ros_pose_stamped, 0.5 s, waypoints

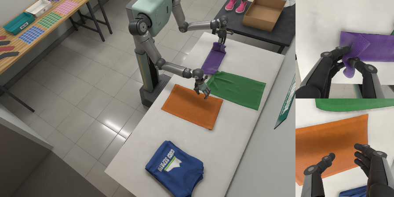R 628 -256 938, 23 1 -97, 97 -2 23, 50, tips 0 -35 145, 23 33 147, 0 33 147, -23 33 147. L 525 351 924, 11 -5 -99, 6 -100 6, 6, tips 0 15 145, 23 3 145, 0 -9 148, -23 0 145. Base. Camera 888 -1089 2266, -39 37 -84, 82 56 -14
right_pose: {position: {x: 0.6278, y: -0.2556, z: 0.9382}, orientation: {x: 0.710, y: 0.694, z: 0.087, w: 0.080}}
right_gripper: {position: 0.0504}
right_thumb: {thumb_x: 0.0000, thumb_y: -0.0347, thumb_z: 0.1451}
right_index: {index_x: 0.0230, index_y: 0.0327, index_z: 0.1469}
right_middle: {middle_x: 0.0000, middle_y: 0.0334, middle_z: 0.1467}
right_ring: {ring_x: -0.0230, ring_y: 0.0331, ring_z: 0.1467}
left_pose: {position: {x: 0.5248, y: 0.3511, z: 0.9237}, orientation: {x: 0.998, y: 0.030, z: 0.052, w: 0.028}}
left_gripper: {position: 0.0064}
left_thumb: {thumb_x: 0.0000, thumb_y: 0.0147, thumb_z: 0.1446}
left_index: {index_x: 0.0230, index_y: 0.0034, index_z: 0.1448}
left_middle: {middle_x: 0.0000, middle_y: -0.0094, middle_z: 0.1481}
left_ring: {ring_x: -0.0230, ring_y: -0.0002, ring_z: 0.1448}
base: {forward: 0.0000, left: 0.0000, turn_left: 0.000}

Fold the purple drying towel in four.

right_pose: {position: {x: 0.6282, y: -0.2556, z: 0.9376}, orientation: {x: 0.710, y: 0.694, z: 0.088, w: 0.080}}
right_thumb: {thumb_x: 0.0000, thumb_y: -0.0353, thumb_z: 0.1452}
right_index: {index_x: 0.0230, index_y: 0.0333, index_z: 0.1470}
right_middle: {middle_x: 0.0000, middle_y: 0.0340, middle_z: 0.1461}
right_ring: {ring_x: -0.0230, ring_y: 0.0332, ring_z: 0.1465}
left_pose: {position: {x: 0.5307, y: 0.2580, z: 0.9368}, orientation: {x: 0.997, y: 0.032, z: 0.065, w: -0.022}}
left_gripper: {position: 0.0000}
left_thumb: {thumb_x: 0.0000, thumb_y: -0.0095, thumb_z: 0.1320}
left_index: {index_x: 0.0230, index_y: 0.0116, index_z: 0.1404}
left_middle: {middle_x: 0.0000, middle_y: 0.0086, middle_z: 0.1402}
left_ring: {ring_x: -0.0230, ring_y: 0.0093, ring_z: 0.1399}
base: {forward: 0.0000, left: -0.0002, turn_left: 0.000}
